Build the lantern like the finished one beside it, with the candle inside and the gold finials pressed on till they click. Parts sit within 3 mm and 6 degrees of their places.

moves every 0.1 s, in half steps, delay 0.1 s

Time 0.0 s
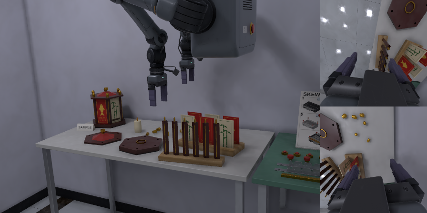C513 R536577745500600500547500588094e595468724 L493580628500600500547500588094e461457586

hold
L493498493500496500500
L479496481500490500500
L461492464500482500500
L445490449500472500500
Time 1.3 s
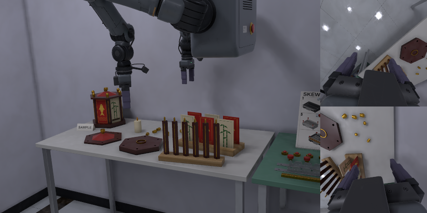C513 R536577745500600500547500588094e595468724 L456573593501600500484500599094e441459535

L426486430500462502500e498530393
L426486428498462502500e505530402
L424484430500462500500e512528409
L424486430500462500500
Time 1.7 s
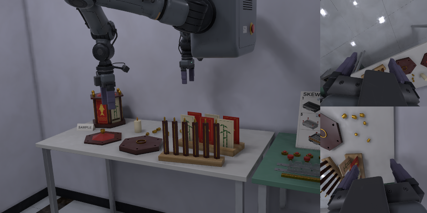C513 R536577745500600500547500588094e595467724 L439570577500600500456500590094e442466511

L429486435500466502500
L440488444500470500500
L456492459498476500500
L470494473498484502500
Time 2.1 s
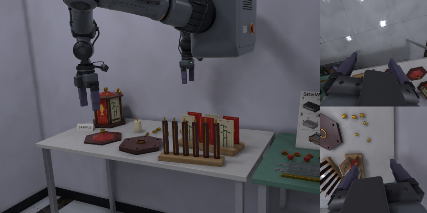C513 R536577745500600500547500588094e595467724 L426567564500600500436500577094e446468500

L484496487
L495500495500498500500
hold
hold
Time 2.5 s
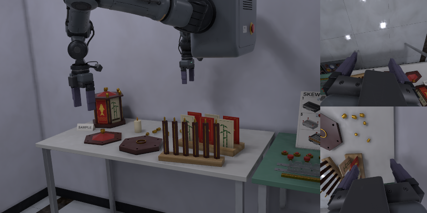C513 R536577745500600500547500588094e595467724 L424567563500600500433500575094e446468499

L500500500
B500500504
B500500515
B500500530
B500500543
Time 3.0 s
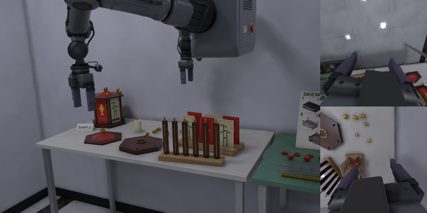C513 R531577745500600500545500589094e588467725 L424567559500600500431500573094e450468494

B500500554
B500500563
B500500569
B500500571
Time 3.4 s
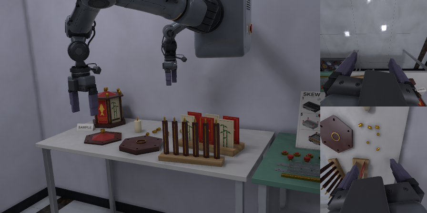C513 R503577737500600500528500596094e561467728 L431567535500600500420500559094e469468475

B500500570
B500500565
B500500558
B500500548
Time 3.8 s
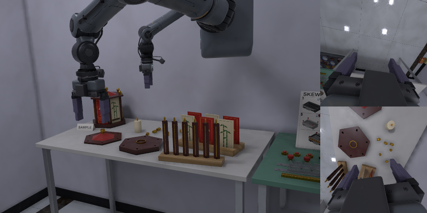C513 R472577721500600500508500600094e531467725 L444567509500600500409500541094e493468459

B500500536
B500500522
hold
hold
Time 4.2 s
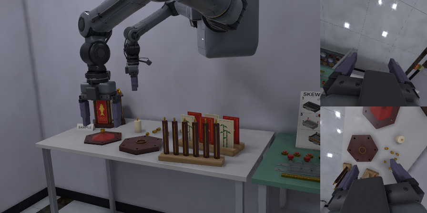C513 R459577712500600500498500600094e521467723 L451567498500600500405500532094e502468454

hold
hold
R500498502500500500478
R498490512499504506500
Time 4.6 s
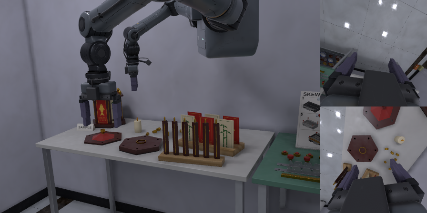C513 R459577713500600500498500600094e521467723 L451567499500600500405500533094e502468454

R496488526500510512500
R495510548501516520500
R492534566502522525500
R493550562502520525500e580644520
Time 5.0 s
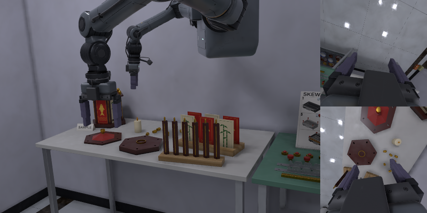C513 R458577721488599501508500600079e535479728 L451567499500600500405500533094e502468454

R492554553503516521500e568652504
R494560554503516519500
R492568566507518521500
R496576570509520524500
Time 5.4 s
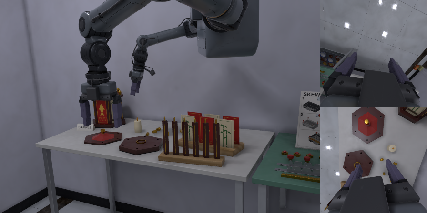C513 R456590734473596505521501598072e547505727 L451567498500600500405500532094e502468454

R496580568507520523500
R494582568509520522500
R492582568511520522500
R494582564509518522500
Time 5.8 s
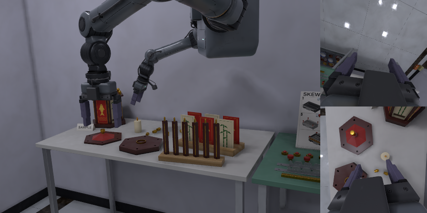C513 R455608749459590515535500593072e552519723 L451567499500600500405500533094e502468454

R496576556509518520500
R495562544509514518500
R498544528506508511500
R500528514503506505500
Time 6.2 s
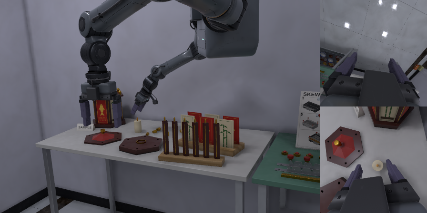C513 R454624759450583525546500589072e551531717 L451567498500600500405500533094e502468454

R499510508
R500502502502500502500
hold
hold
